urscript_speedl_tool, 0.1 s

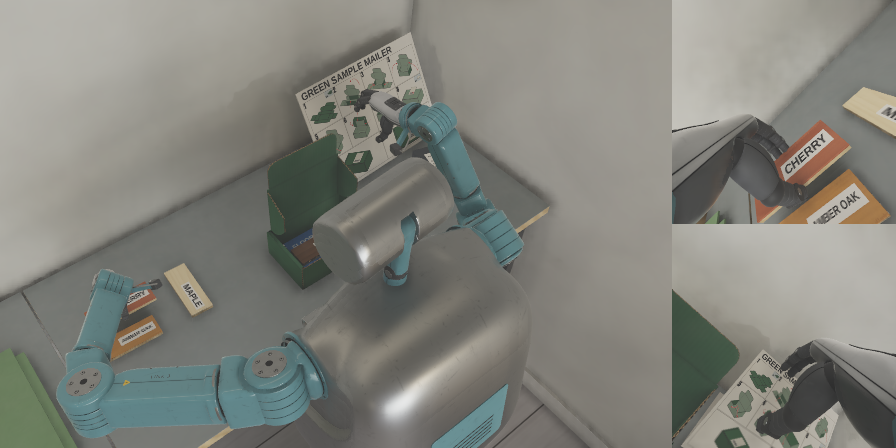R 89 1051 1230, -30 87 39, -53 -50 69, 72, tips 15 4 124, 21 90 125, 4 90 126. L -480 1288 878, -2 100 2, 59 3 -81, 49, tips 15 -11 124, 20 -76 125, 4 -76 125. Base. Camera 2181, 1 75 66, 100 -1 0

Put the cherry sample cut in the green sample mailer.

speedl(in_tool([0.000, 0.000, 0.000, 0.00, 0.00, 0.00]), a=5) # right
rq_move(65) # right
set_thumb([0.000, 0.000, 0.000]) # right
set_index([0.000, 0.000, 0.000]) # right
set_middle([0.000, 0.000, 0.000]) # right
speedl(in_tool([0.177, 0.115, -0.043, 0.11, 0.01, -0.04]), a=5) # left
rq_move(162) # left
set_thumb([0.000, 0.000, 0.000]) # left
set_index([0.000, 0.000, 0.000]) # left
set_middle([0.000, 0.000, 0.000]) # left
set_base([0.000, 0.000, 0.00])
